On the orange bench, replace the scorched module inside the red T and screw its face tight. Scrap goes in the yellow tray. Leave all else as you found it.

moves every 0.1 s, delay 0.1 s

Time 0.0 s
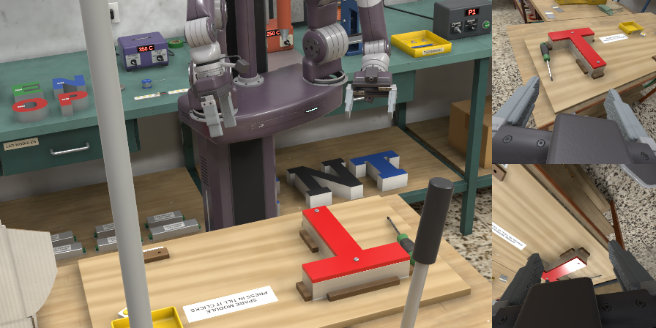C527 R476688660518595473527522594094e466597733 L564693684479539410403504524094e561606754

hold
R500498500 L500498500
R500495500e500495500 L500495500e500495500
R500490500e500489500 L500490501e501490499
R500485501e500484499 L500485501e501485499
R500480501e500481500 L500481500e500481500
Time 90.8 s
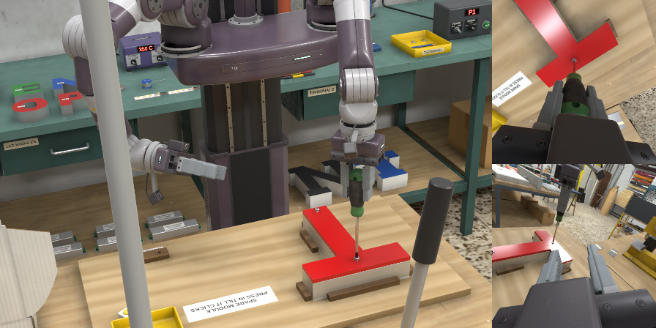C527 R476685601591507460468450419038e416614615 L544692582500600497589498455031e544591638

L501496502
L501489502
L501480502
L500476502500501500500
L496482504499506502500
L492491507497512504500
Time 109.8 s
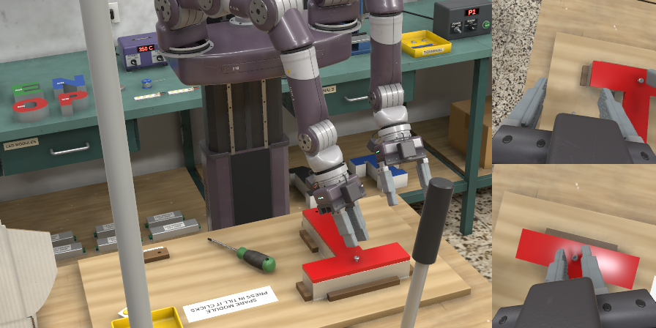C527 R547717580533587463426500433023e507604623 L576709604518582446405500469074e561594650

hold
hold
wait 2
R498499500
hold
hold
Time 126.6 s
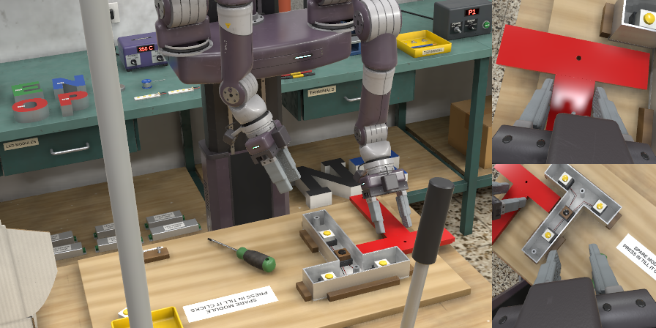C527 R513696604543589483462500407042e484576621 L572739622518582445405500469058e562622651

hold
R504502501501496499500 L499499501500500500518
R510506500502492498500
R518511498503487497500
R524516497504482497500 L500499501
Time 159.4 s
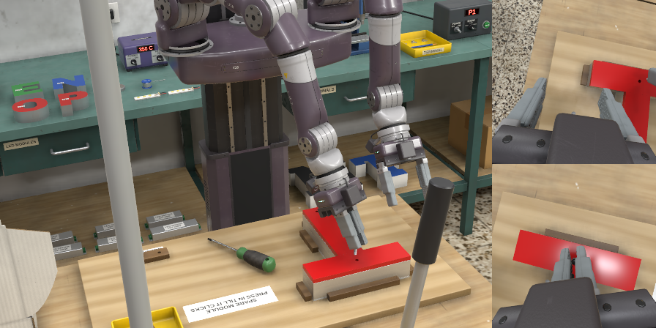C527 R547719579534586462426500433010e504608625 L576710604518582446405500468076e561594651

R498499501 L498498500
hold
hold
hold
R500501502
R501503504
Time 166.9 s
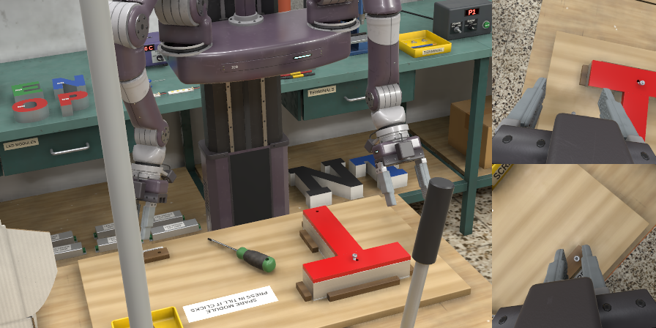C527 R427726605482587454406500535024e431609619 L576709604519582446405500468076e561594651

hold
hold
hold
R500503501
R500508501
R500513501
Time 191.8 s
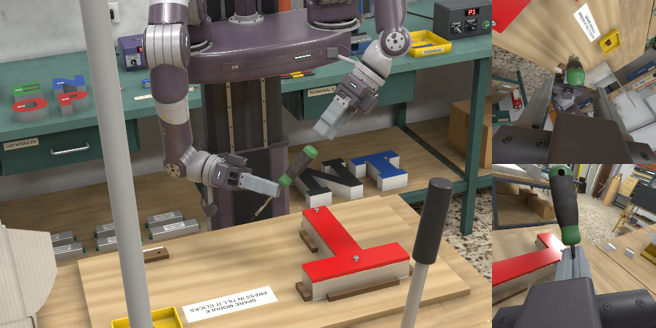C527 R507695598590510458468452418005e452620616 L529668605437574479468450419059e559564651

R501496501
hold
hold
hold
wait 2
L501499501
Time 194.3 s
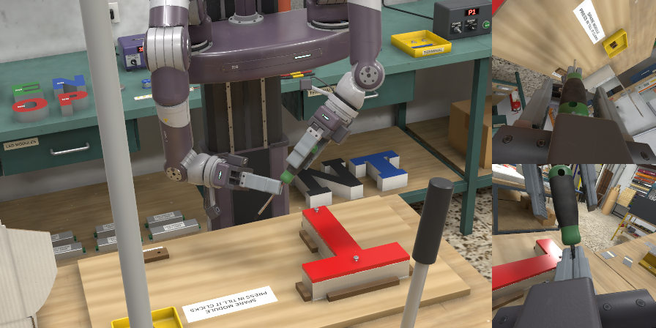C527 R507693598591507460468451419005e453622616 L515683601437575480468451419059e550576641

L500499501500500500462
hold
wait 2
R501499501500500500533
hold
hold
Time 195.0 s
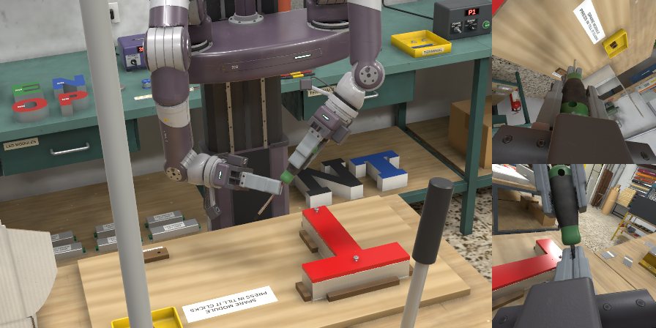C527 R507693598591507460468451419010e453622616 L515683601437575480468451419033e550576641

hold
R498498503
R494495507
R485491510 L501499504501498499500
R475488512 L503498508505493498500
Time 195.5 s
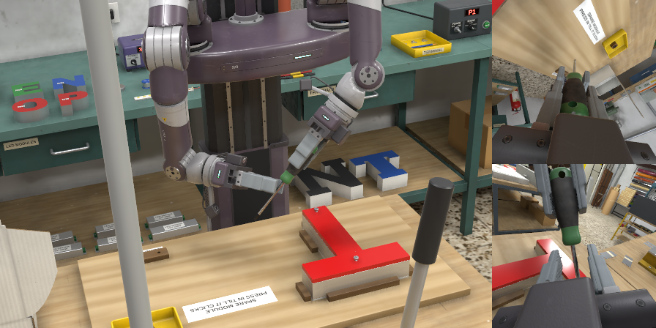C527 R506692599591507460468451419038e449620616 L515683601437575480468452419033e550576642

R466487510 L504496514512485495500
R459488506 L507495522519476492500
R456490502 L510496528523468490500
R458493499 L511496531525464488500
R467495498 L512497530523464487500
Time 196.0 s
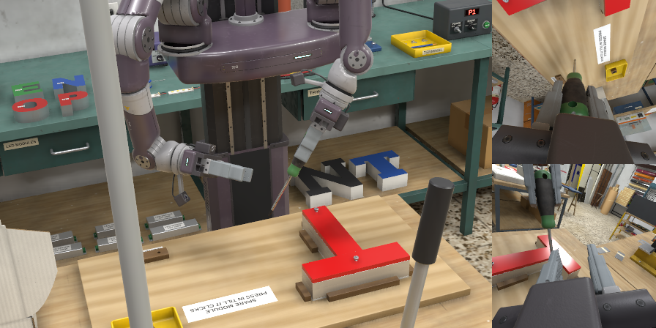C527 R488687602591507459468451419038e431615621 L518681609452586482495476403033e546568647

R479496498 L512499527518467487500
R488497499 L511501525514470488500
R494498500 L510502523512473489500
R498499501 L509502522510475489500
L508502521509477489500
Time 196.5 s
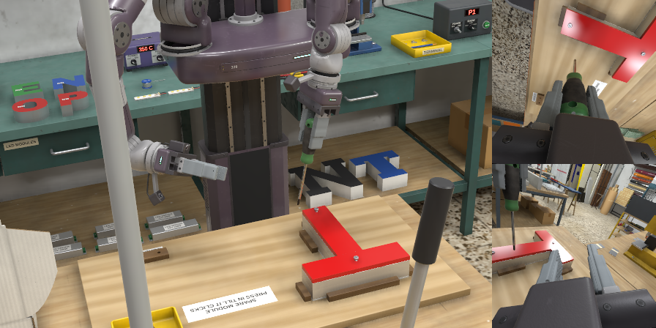C527 R476686601591507460468451419038e421613624 L524681622481598492550502413033e538560653

L508502519507479490500
L507503516505482491500
L505502511503488494500
L503500506502494497500
hold
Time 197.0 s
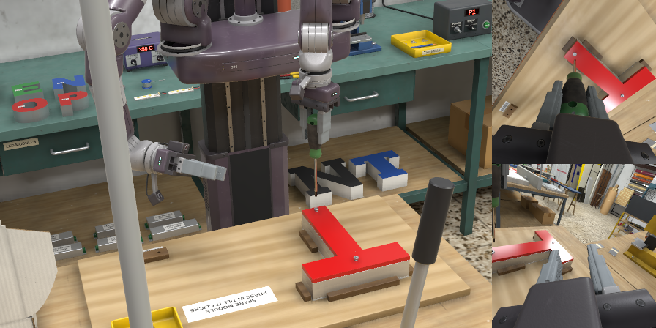C527 R476686601591507460468451419038e421613624 L527683631499600500577500436033e533560654

hold
hold
hold
L500504501
L499509501
L499513501
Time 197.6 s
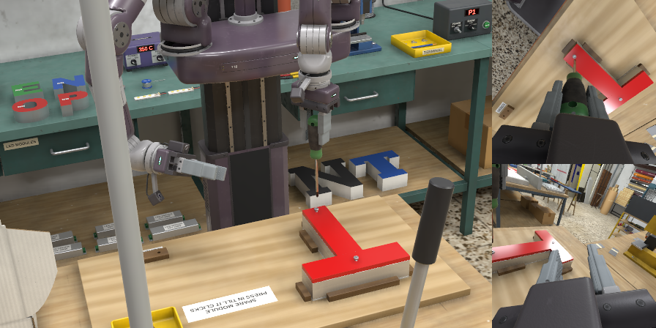C527 R476686601591507460468451419038e421613624 L527685631500600500577500437033e532561652

L499515501
L499514501
L500511501
L501507502
L501504502
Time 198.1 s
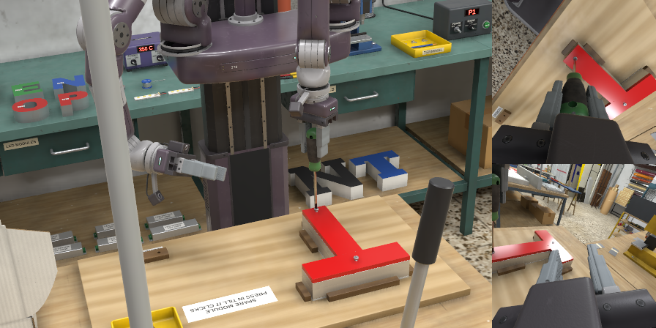C527 R476686601591507460468451419038e421613624 L526692631500600501577500437033e531566648

L501503502
hold
L501503501
hold
L501503502500503500500
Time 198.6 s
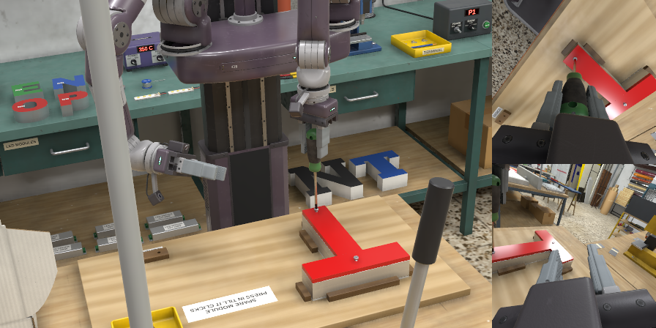C527 R476686601591507460468451419038e421613624 L526692631500600500577500436033e531567648

L501503502500522500500
L501502503500543500500
L501502503500554501500
L502501502500556501500
L502501502500556500500
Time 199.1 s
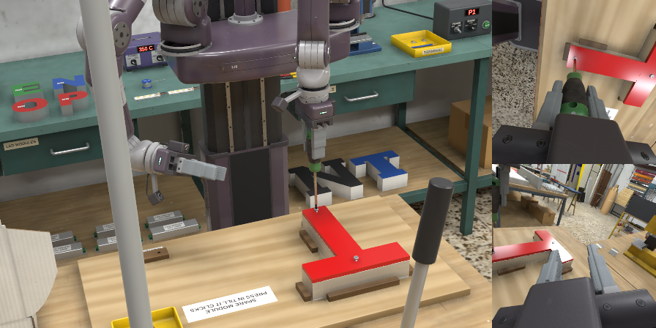C527 R476686601591507460468451419038e421613624 L526692631500600500525500403033e530567648

L502501502500556500500
L502501501499556500500
L503501501499556500500
L503501500499556500500
L502501500499556500500
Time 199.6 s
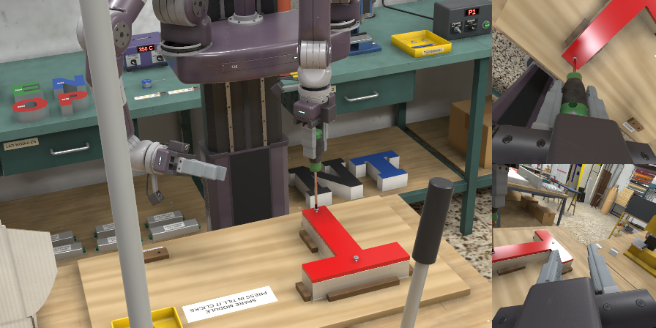C527 R476686601591507460468451419038e421613624 L527692631499600500430500429033e531567648

L502501499499556500500
L502501499499556500500
L502501499499556501500
L502501499499556501500
L501501499498555501500
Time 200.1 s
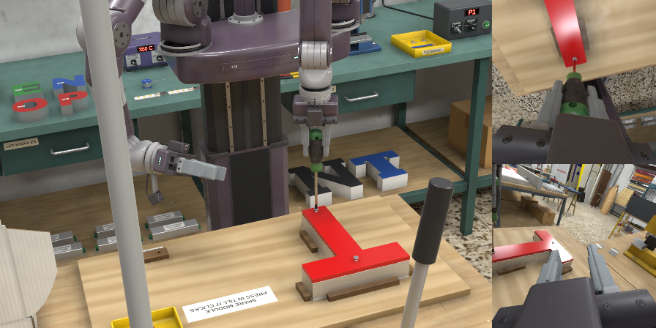C527 R476686601591507460468451419038e421613624 L527692631500600501403499523033e531567648

L501501500498555500500
L501501500498556500500
L501501499499556500500
L500501499499556500500
L500501499499556501500
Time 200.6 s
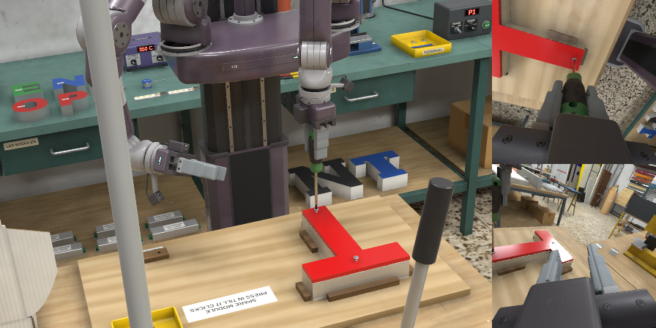C527 R476686601591507460468451419038e421613624 L527692630500600501469499595033e531567648

L500501500498556501500
L500501500498556501500
L499501500498556501500
L499501500499556501500
L499501500499556501500
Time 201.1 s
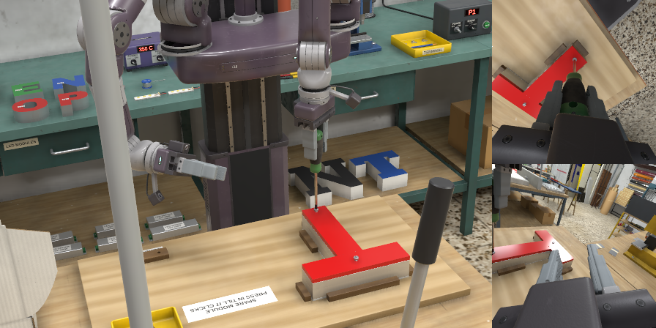C527 R476686601591507460468451419038e421613624 L527692630500600501565499576033e531567648

L499501501499552501500
L500497502499533501500
L500494502499509501500
L501493501500480501500
L501496501500458500500
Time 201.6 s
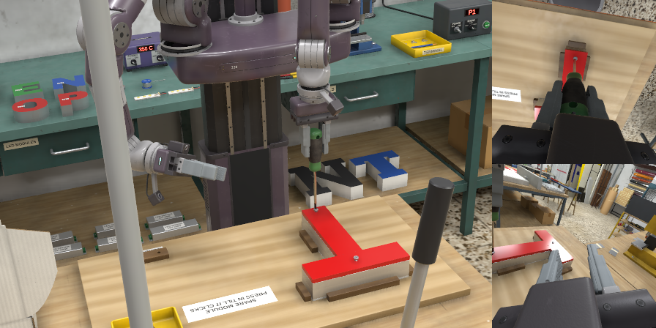C527 R476686601591507460468451419038e421613624 L526691630500600500595500531033e531566649

L501499501500449500500
L502499501500447500500
L502499501500447500500
L502499502500447499500
L502499502500447499500
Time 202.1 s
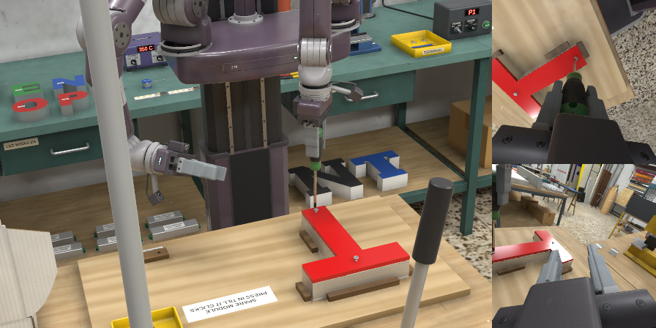C527 R476686601591507460468451419038e421613624 L527690630500600500530500596033e532566650

L501499502500446500500
L501499502500446500500
L501499502500446500500
L501500503500446500500
L501500503500446500500
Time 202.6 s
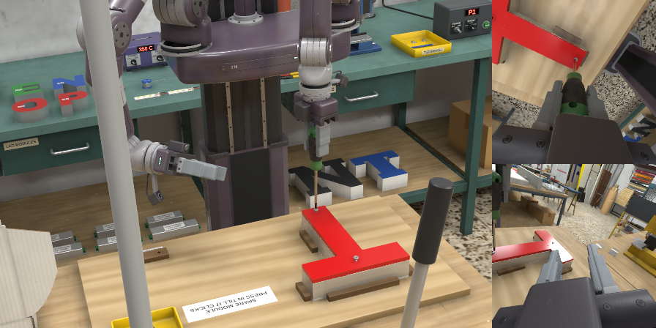C527 R476686601591507460468451419038e421613624 L527690630500600500436500576033e532566650

L501499503500447500500
L500499502500447500500
L500499502500446500500
L500499502500446500500
L500499502500446500500
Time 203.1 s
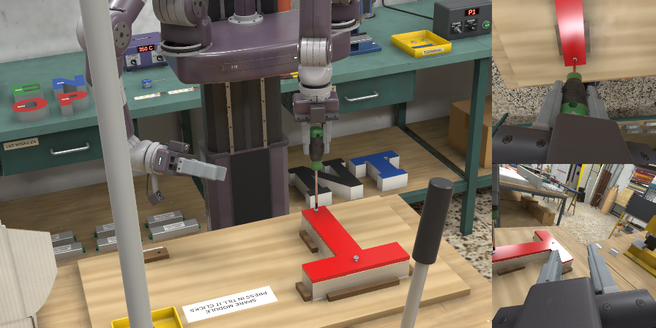C527 R476686601591507460468451419038e421613624 L527690631500600500403500477033e532566650

L500499502500446500500
L500499502500446500500
L500499502500447500500
L499499502500447500500
L499499501500446500500
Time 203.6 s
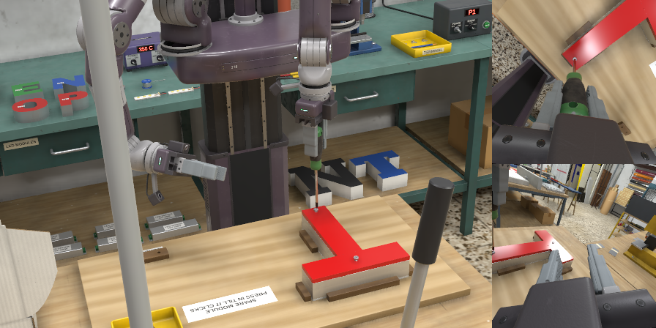C527 R476686601591507460468451419038e421613624 L527690631500600500457500410033e531566650

L500499501500446499500
L500500501500450499500
L500503501500468500500
L501506501
L501505501499498500500
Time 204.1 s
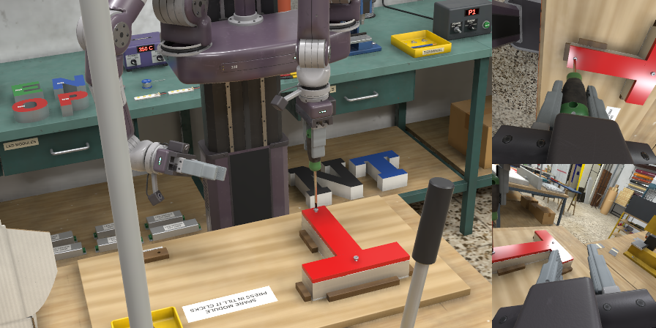C527 R476686601591507460468451419038e421613624 L526691631500600500533500406033e531567650

hold
hold
hold
L501501501500523500500
L501502501500545500500
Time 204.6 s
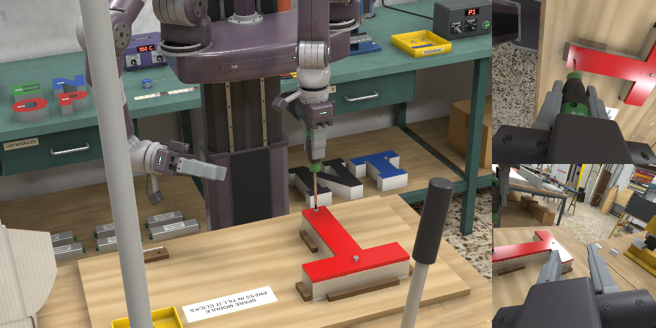C527 R476686601591507460468451419038e421613624 L526692631500600500530500405033e531567649

L501502502500554500500
L501502502500555500500
L502502501500555501500
L502502501500555501500
L502502501499555500500
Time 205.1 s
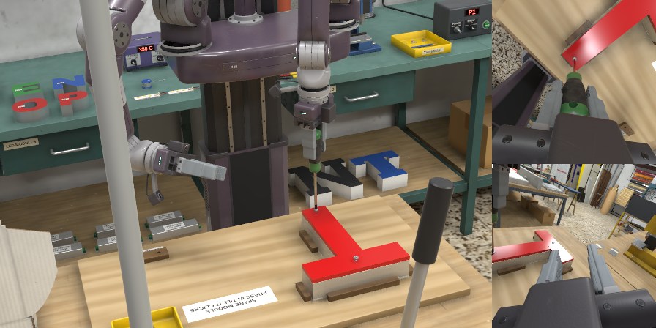C527 R476686601591507460468451419038e421613624 L527692631500600501430500428033e531567649

L502502500499555500500
L502502500500555500500
L502502500500555500500
L502502500499555501500
L501502500499554501500
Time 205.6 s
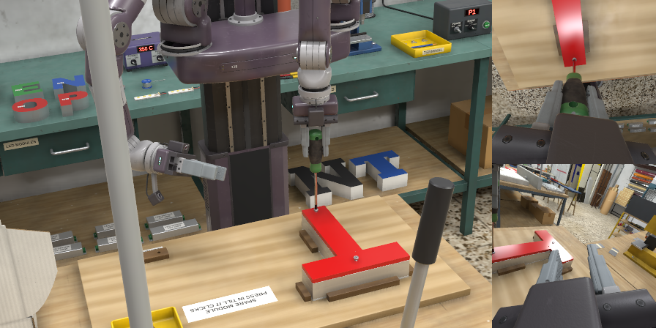C527 R476686601591507460468451419038e421613624 L527692631499600501402499520033e532568649

L501502500499555500500
L501502500499555500500
L501502500499555500500
L501502500499555500500
L501502500499555500500
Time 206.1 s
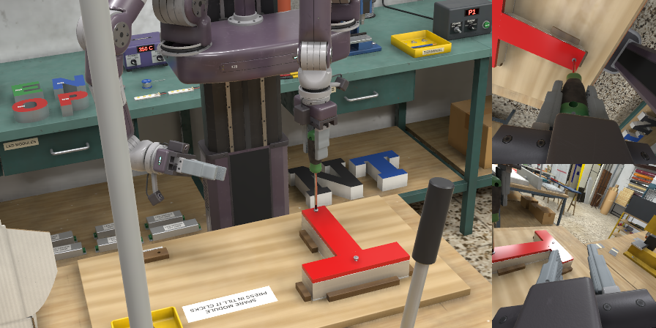C527 R476686601591507460468451419038e421613624 L527692630500600501454499589033e532568649

L501502500498555501500
L500502500498555501500
L500502499499555500500
L499502499499555500500
L499502500499555501500
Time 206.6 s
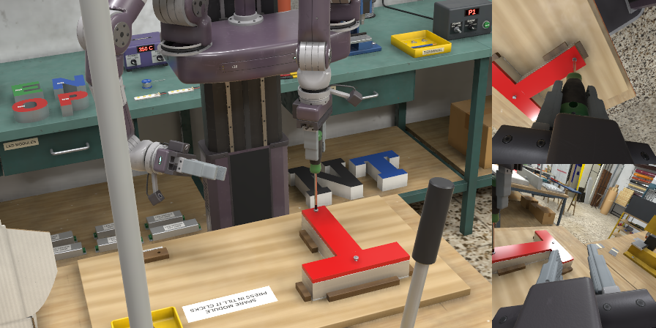C527 R476686601591507460468451419038e421613624 L527692630501600501559499581033e531568650

L499502501499555502500
L499501502499551502500
L500498502499532501500
L500494501499509501500
L500494500499481501500
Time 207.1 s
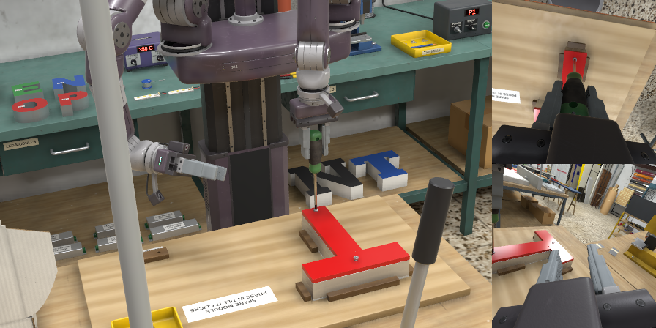C527 R476686601591507460468451419038e421613624 L526692630500600500596499527033e531568650

L501496501500459500500
L502498502500448500500
L502499502500447500500
L502500502500447500500
L502500501500446499500
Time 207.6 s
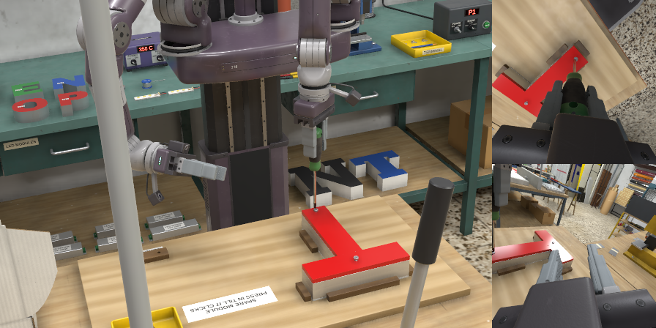C527 R476686601591507460468451419038e421613624 L527691630499600500548501588033e532567651

L501499501501446499500
L501499502500446500500
L501499503500446500500
L501499503500447500500
L501499502500447500500
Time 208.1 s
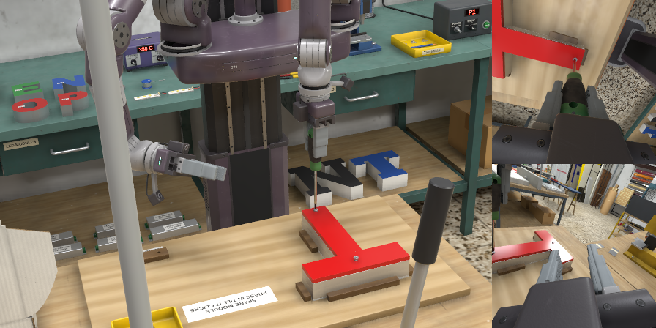C527 R476686601591507460468451419038e421613624 L527691630500600500452500588033e532567651

L501499502500446500500
L501499502500446500500
L500499502500446500500
L500499502500446500500
L500499502500447500500
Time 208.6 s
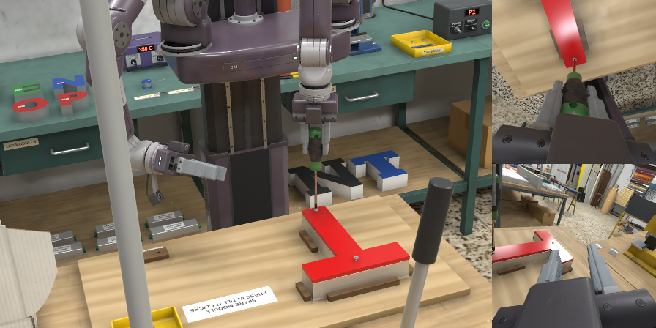C527 R476686601591507460468451419038e421613624 L527691631500600500400500507033e532567651

L500499502500447500500
L500499502500446500500
L500499502500446499500
L499499502500446499500
L499499501500446500500
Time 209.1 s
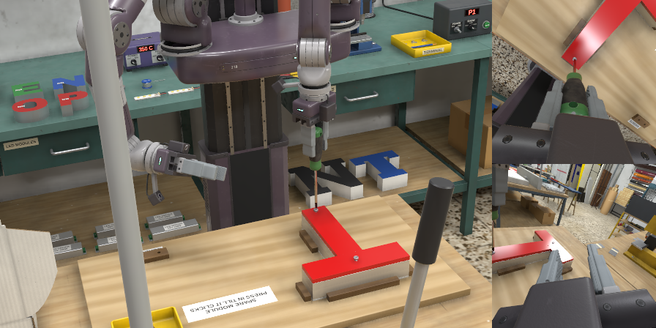C527 R476686601591507460468451419038e421613624 L527691631500600500448500414033e531567651

L500499501500446500500
L500499501500446500500
L500500501499450500500
L500503501499469500500
L501506501500489500500
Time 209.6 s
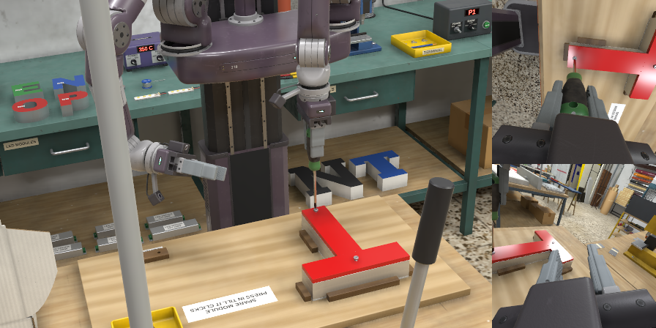C527 R476686601591507460468451419038e421613624 L526691631500600500529500404033e531567651

L501505501500498500500
hold
hold
hold
L501502501500523500500
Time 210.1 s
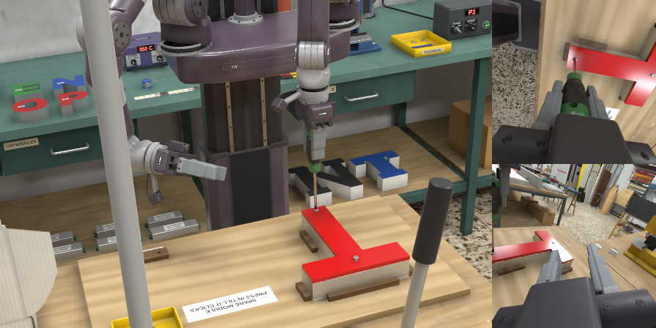C527 R476686601591507460468451419038e421613624 L526692631500600500534500406033e531568650

L501502502500545500500
L501502502499554500500
L502502502499554501500
L502502501500555501500
L502502501500555500500
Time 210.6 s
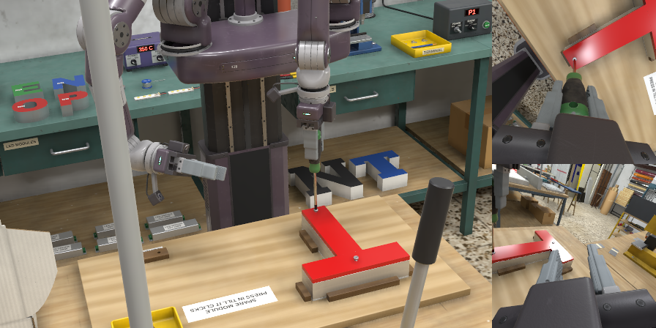C527 R476686601591507460468451419038e421613624 L526692631500600500455500411033e531568651

L502502500499555500500
L502502500499555501500
L502502500499555501500
L501502500499555500500
L501502500499555500500
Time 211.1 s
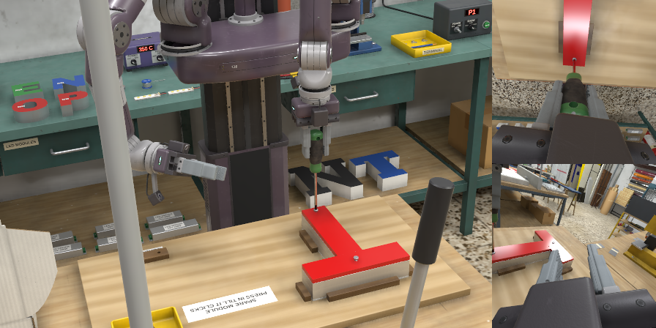C527 R476686601591507460468451419038e421613624 L527692631499600500401499490033e532568651

L501502500499555500500
L501502500499555500500
L501502500499554500500
L501502500499554500500
L501502499499555500500
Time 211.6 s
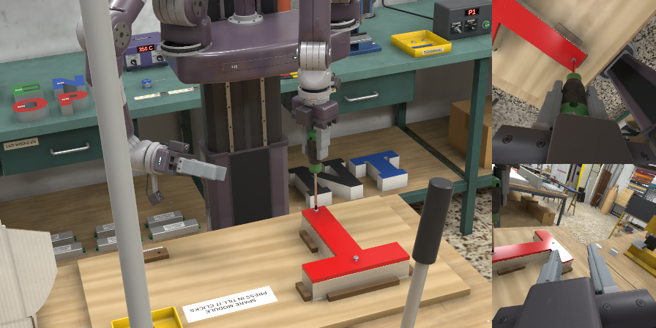C527 R476686601591507460468451419038e421613624 L527692630500600501437499578033e532568651

L501502499499555500500
L501502499498555501500
L500502500498555501500
L500502500498555501500
L499502500498555501500
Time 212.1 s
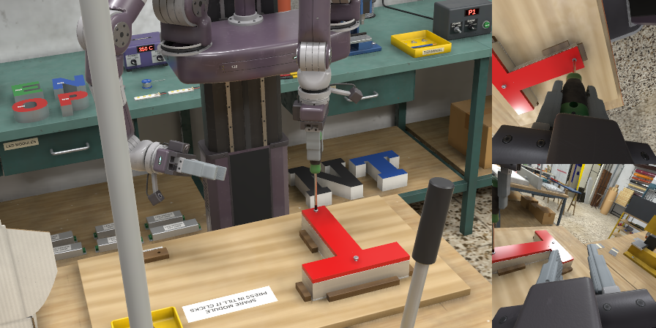C527 R476686601591507460468451419038e421613624 L527692630500600501541499591033e531569651

L499502500499555501500
L499502500499555501500
L499501501499551502500
L499498501499533502500
L500494501499509501500
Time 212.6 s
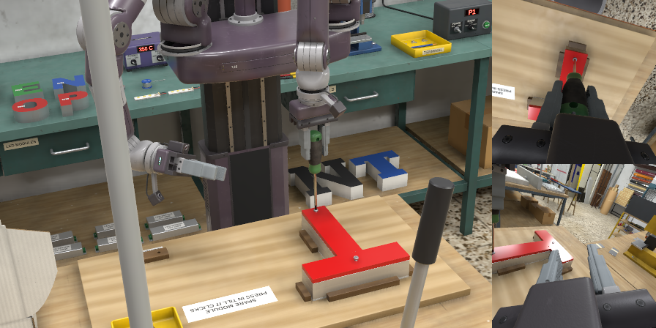C527 R476686601591507460468451419038e421613624 L526692630501600501595499530033e531569651

L500493501499481501500
L501496502500458500500
L502499501500448500500
L502500501500447500500
L502499501500447500500
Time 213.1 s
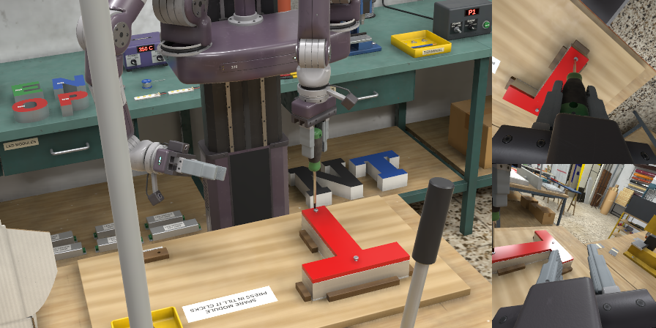C527 R476686601591507460468451419038e421613624 L526691630499600500556500583033e532567652

L501499502500447499500
L501499502500447499500
L501499502500446500500
L501499502500446500500
L501500502500446500500
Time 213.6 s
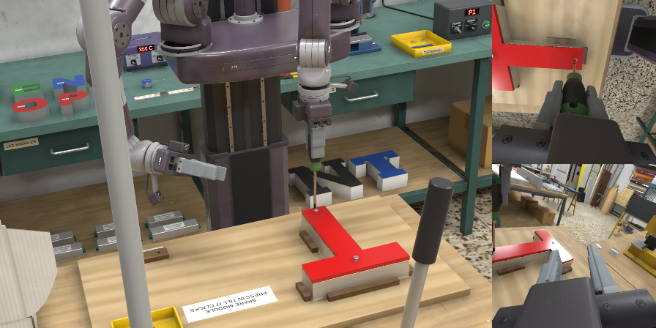C527 R476686601591507460468451419038e421613624 L527691630500600500471500596033e532567652

L501500502500446500500
L501499502500446500500
L501499503500446500500
L501499503500446500500
L500499502500447500500
